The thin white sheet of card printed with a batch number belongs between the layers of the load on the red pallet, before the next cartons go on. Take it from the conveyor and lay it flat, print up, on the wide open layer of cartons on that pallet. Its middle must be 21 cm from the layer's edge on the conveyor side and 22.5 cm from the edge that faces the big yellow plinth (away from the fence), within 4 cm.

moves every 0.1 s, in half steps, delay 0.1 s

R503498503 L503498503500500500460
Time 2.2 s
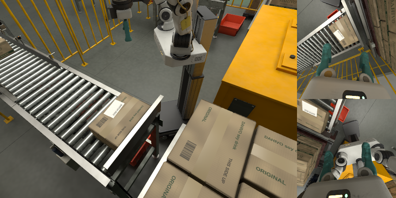C551 R469584486500600500481500598072e498568550 L476582396500600500519500402072e530569439

L496512501499510502460
L484534501497524503460
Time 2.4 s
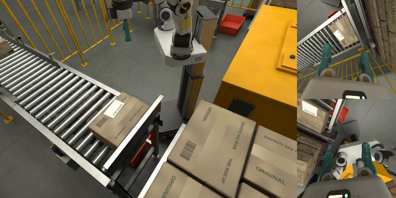C551 R469583486500600500481500598072e498568550 L476582396500600500519500402072e530569438

L470562498493542506500
L457588496490558507500e521496502
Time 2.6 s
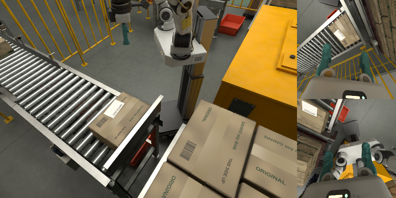C551 R469583486500600500481500598072e498568550 L474586395499600499509499400070e531569439

L450602493488566508460e527504484
L448606494486570508483e527514463
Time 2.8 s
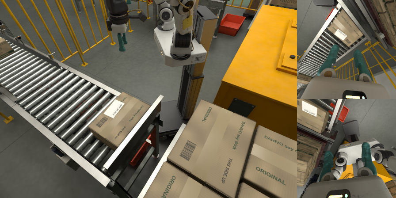C551 R469583486500600500481500598072e498568550 L469596395497600496487496401024e532568439

L449606496486570508500e525524449
L451604497483570507500e518532447
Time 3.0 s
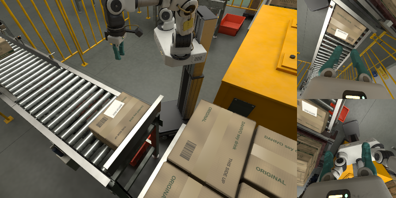C551 R469583486500600500481500598072e498568550 L464607394493600493465491407020e535570436

L450606500481572507500e507532452
L448606500481572506500e497532459
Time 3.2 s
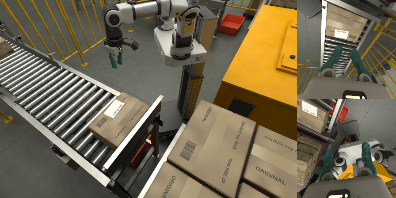C551 R469583486500600500481500598072e498568550 L459618393490599490444486418020e536573430

L449606502478570504500e488532460
L451608504478570502500
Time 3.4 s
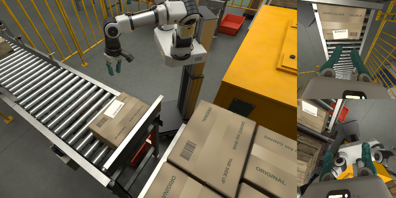C551 R469583486500600500481500598072e498568550 L453629393485598487426481436020e536576426

L453608503475568501500
L455610503475568499500e469536471
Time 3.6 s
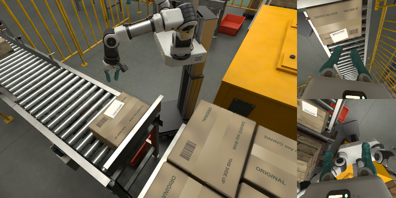C551 R469583486500600500481500598072e498567550 L448640393482597484413476456020e534580422

L456610504475568499500
L458610506472568498500
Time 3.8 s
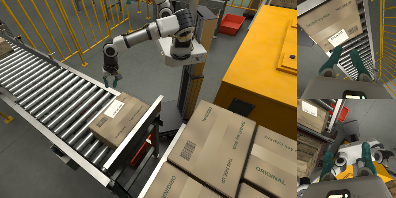C551 R469583486500600500481500598072e498567550 L445648393479596481407475473020e531583419

L460610505470568498500
L460612505470568496500
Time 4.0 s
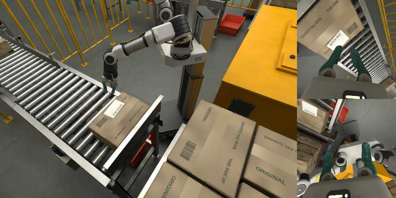C551 R469583486500600500481500598072e498568550 L439662393475594477403475504020e528588416

L464610504469566494500
L466612504467564493500
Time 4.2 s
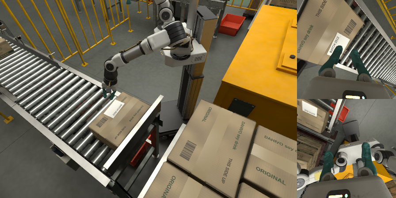C551 R469583486500600500481500598072e498567550 L436670393472593475405477522020e523593414

L473608501467560493500
L480600502469556492500
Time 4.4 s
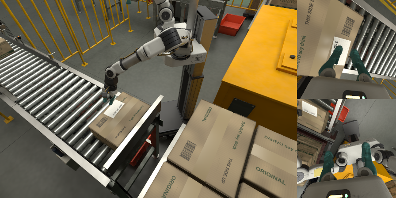C551 R469583486500600500481500598072e498567550 L432685393468590471415485550020e518598413

L486582502475546493500
L492562500480534495500
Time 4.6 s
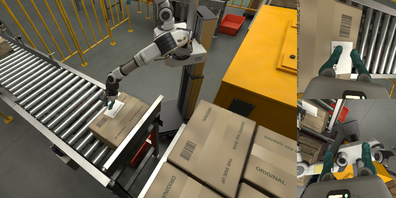C551 R469583486500600500481500598072e498567550 L430695393465588469425493566020e514603412

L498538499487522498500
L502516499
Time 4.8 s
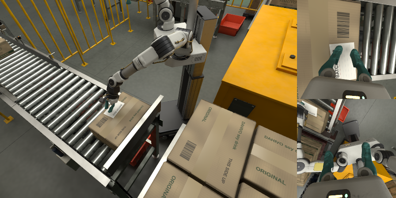C551 R469583486500600500481500598072e498567550 L429700393463587468432499574020e511607412

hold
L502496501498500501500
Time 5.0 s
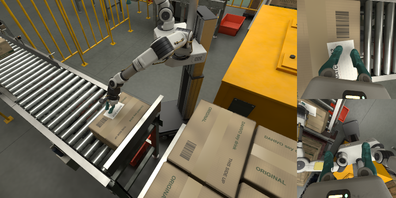C551 R469583486500600500481500598072e498567550 L429702393462587468434500575020e510608412

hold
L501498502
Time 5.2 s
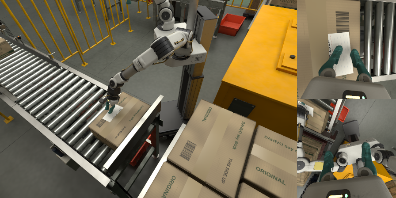C551 R469583486500600500481500598072e498567550 L429701392462587467434500575020e510608412

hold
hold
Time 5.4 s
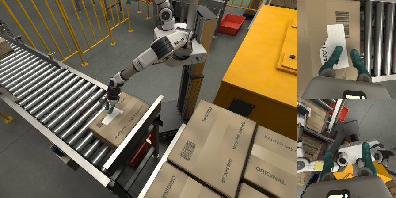C551 R469583486500600500481500598072e498567550 L429702392462587467434500575020e510608412

hold
L501498475
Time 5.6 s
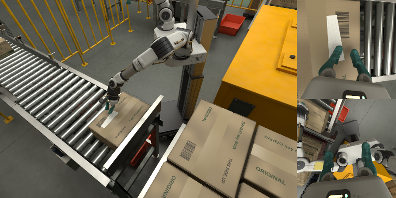C551 R469583486500600500481500598072e498567550 L429702392462587467434500575020e510608412

L497498445
L496502426
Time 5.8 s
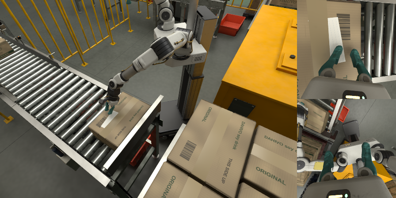C551 R469583486500600500481500598072e498567550 L428702391462587467434500575020e510609412

L496504428
L497510430
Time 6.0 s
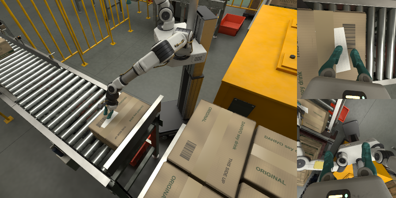C551 R469583486500600500481500598072e498567550 L428702381463587467434500575020e511612411

L496516435
L497520453
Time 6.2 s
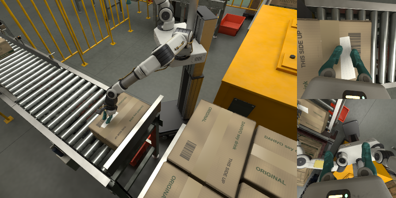C551 R469583486500600500481500598072e498567550 L427704374463587467434500575020e511616409

L502522477
L509514504
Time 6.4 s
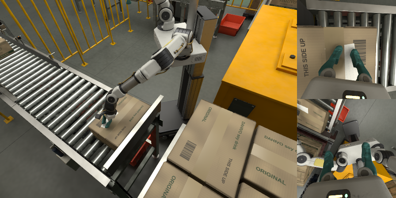C551 R469583486500600500481500598072e498567550 L427706370463587467434500575020e511621409

L516510520
L524510535
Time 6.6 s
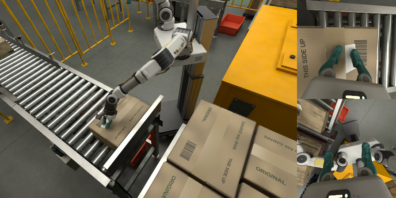C551 R469583486500600500481500598072e498567550 L427706370462586467434500575020e511621408

L527510542
L522510533
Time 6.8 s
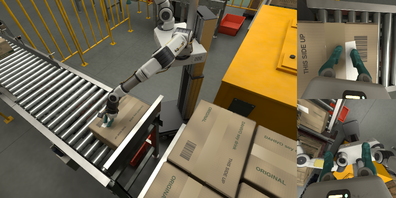C551 R469583486500600500481500598072e498567550 L429706373461586466434500575020e512618408

L512510521
hold
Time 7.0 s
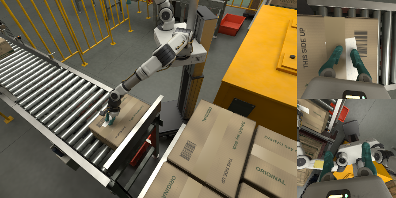C551 R469583486500600500481500598072e498567550 L431706375461586466434500575020e512615409

hold
hold
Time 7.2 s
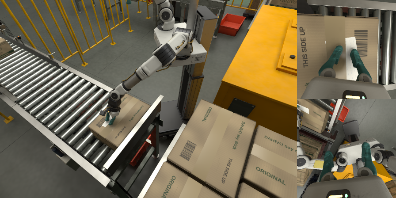C551 R469583486500600500481500598072e498567550 L431706375461586466434500575020e512615409

L515506525493500506500e504488501
L527504544487500514500
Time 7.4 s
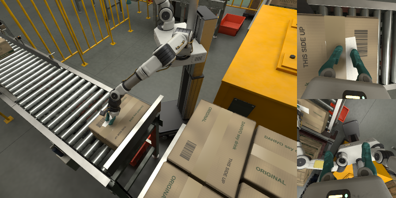C551 R469583486500600500481500598072e498568550 L431706375461586466434500575020e512615409

L539506564491502511500
L543506571
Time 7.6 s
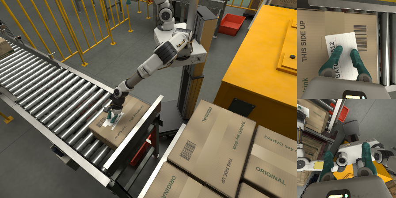C551 R469584486500600500481500598072e498568550 L434706380456581461434500575020e514612409

L547506576
L547506576
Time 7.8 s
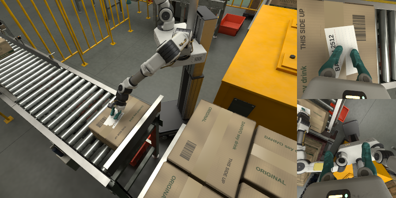C551 R469583486500600500481500598072e498568550 L438706386455580461434500575020e517610408

L546506574
L543504569502500499500
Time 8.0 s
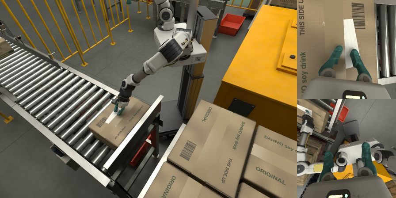C551 R469583486500600500481500598072e498568550 L442706393455580461434500575020e520609407

L524492541
L501480504
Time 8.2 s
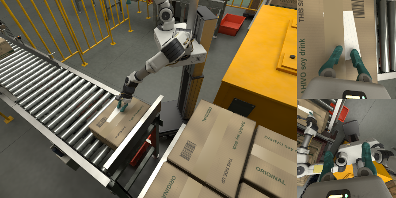C551 R469583486500600500481500598072e498568550 L446706399455580461434500575020e522608407

L474478462
L458488433
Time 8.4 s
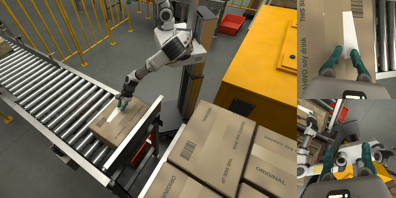C551 R469583486500600500481500598072e498568550 L445704398455581461434500575020e522606407

L449496417
L449498415
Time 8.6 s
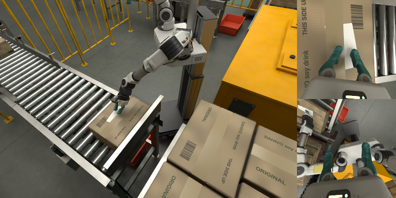C551 R469583486500600500481500598072e498568550 L440703390456581461434500575020e520606408

L450498414
L455502421
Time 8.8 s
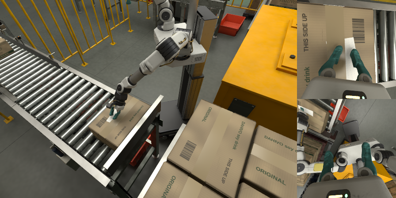C551 R469583486500600500481500598072e498568550 L436704383456581462434500575020e516608409

L472508454
L493514491
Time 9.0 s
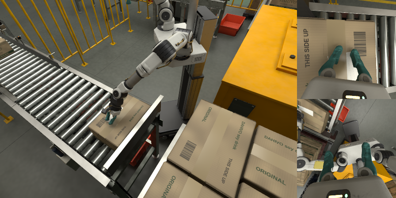C551 R469583486500600500481500598072e498568550 L430704373456581462434500575020e513611410

L515512523
L526506540
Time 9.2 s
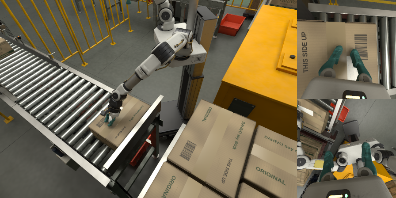C551 R469583486500600500481500598072e498568550 L430706373456581462434500575020e511613410

L542506565
L553506583
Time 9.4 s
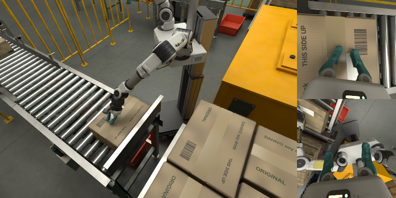C551 R469583486500600500481500598072e498568550 L433706377455580461434500575020e512612410

L560506593
L561506595
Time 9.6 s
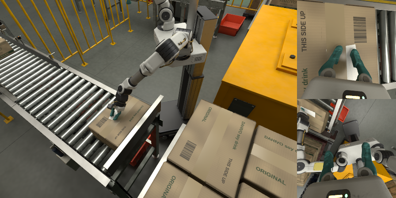C551 R469583486500600500481500598072e498568550 L438706385455580461434500575020e516609409

L559506596
L559506596
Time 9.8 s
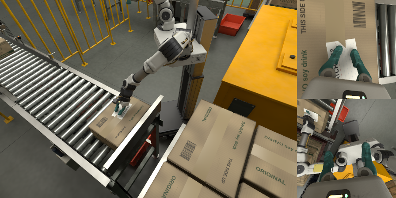C551 R469583486500600500481500598072e498568550 L444706394455580461434500575020e519607408

L559506596
L555506590
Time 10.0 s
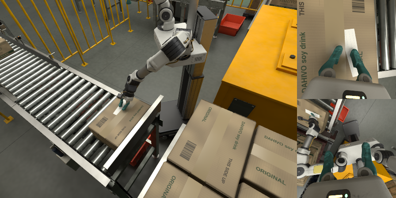C551 R469583486500600500481500598072e498568550 L449706403455580461434500575020e522606407

L538508560
L519506530
